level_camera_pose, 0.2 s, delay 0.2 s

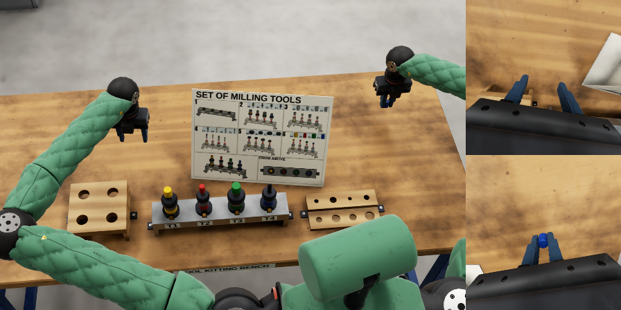R 513 1564 1305, 0 100 0, 99 0 13, 17. L -304 1474 1096, 0 100 0, 100 0 -3, 59. Base. Camera 2426, 0 82 57, 100 0 0
R628891576500600500599500513017 L424869524500600500600500497059 B500500500

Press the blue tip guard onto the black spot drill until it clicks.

R618880557500600500599500513000 L424868524
